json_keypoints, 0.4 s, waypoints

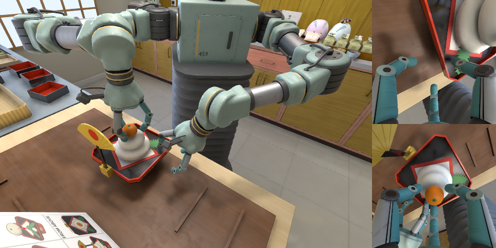R 410 -292 166, 1 0 -100, -97 25 -1, 53, tips 0 -35 146, 29 17 147, -30 17 146. L 432 -169 76, -19 -43 -88, -36 -81 47, 78, tips 0 47 146, 41 -24 146, -40 -23 147. Base. Camera 816 -183 515, -77 10 -63, 8 100 5
{"right": {"points": [409.3, -291.8, 286.5, 445.3, -301.4, 166.7, 374.7, -282.7, 166.3], "thumb": [0.0, -35.0, 146.2], "index": [29.4, 16.9, 146.5], "middle": [-30.2, 17.2, 146.4]}, "left": {"points": [454.2, -117.3, 181.7, 414.3, -208.5, 98.7, 449.6, -129.5, 52.8], "thumb": [0.0, 46.9, 146.1], "index": [40.8, -23.7, 146.4], "middle": [-40.5, -23.3, 146.7]}, "base": [0.0, 0.0, 0.000]}

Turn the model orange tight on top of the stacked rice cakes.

{"right": {"points": [409.2, -292.3, 286.4, 423.4, -326.1, 166.5, 396.6, -258.6, 166.3], "thumb": [0.0, -35.0, 146.1], "index": [29.3, 16.8, 146.1], "middle": [-30.0, 17.0, 146.4]}, "left": {"points": [454.2, -117.4, 181.7, 414.2, -208.9, 98.8, 449.7, -129.4, 52.6], "thumb": [0.0, 46.6, 146.1], "index": [41.0, -23.6, 146.4], "middle": [-40.8, -23.5, 146.7]}, "base": [0.0, 0.1, 0.000]}
